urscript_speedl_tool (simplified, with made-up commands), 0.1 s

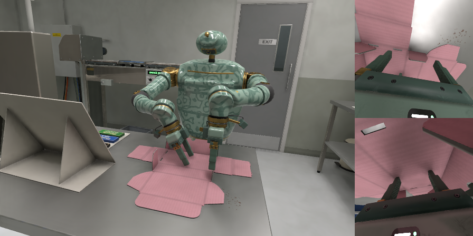R 58 382 765, 49 86 -14, 27 0 96, 72. L 141 338 673, -2 100 -7, -26 -7 -96, 110. Base. Camera 400, 1 28 96, 100 -4 0

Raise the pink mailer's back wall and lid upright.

right: speedl(in_tool([0.000, 0.000, 0.000, 0.00, 0.00, 0.00]), a=5)
right: rq_move(87)
left: speedl(in_tool([0.002, -0.011, 0.123, 0.00, 0.00, 0.00]), a=5)
left: rq_move(0)
set_base([0.000, 0.000, 0.00])
